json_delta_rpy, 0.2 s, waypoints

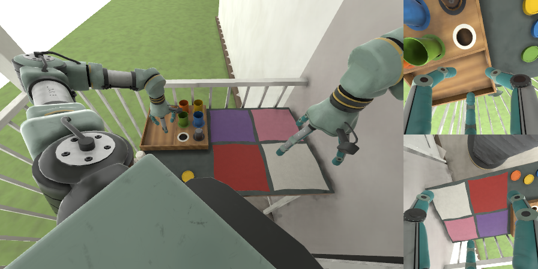R 452 -12 341, 0 0 -100, 0 100 0, 142, tips 0 -82 147, 71 41 147, -71 41 147. L 327 506 139, 0 0 -100, -56 -83 1, 62, tips 0 39 147, 34 -19 147, -34 -20 147. Base. Head 41 53. Camera 79 51 702, 45 40 -80, 66 -75 0

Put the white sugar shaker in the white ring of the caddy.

{"right": {"position": {"x": -0.1, "y": 0.0, "z": 0.1}, "rotation": {"roll": 0.0, "pitch": -0.1, "yaw": 0.0}}, "left": {"position": {"x": -53.9, "y": -1.8, "z": -1.3}, "rotation": {"roll": -0.1, "pitch": 0.1, "yaw": 0.5}, "thumb": {"thumb_x": 0.0, "thumb_y": 0.0, "thumb_z": 0.4}, "index": {"index_x": -0.4, "index_y": 0.4, "index_z": 0.5}, "middle": {"middle_x": 0.2, "middle_y": 0.2, "middle_z": 0.2}}, "head": {"pan": -0.1, "tilt": -0.1}}
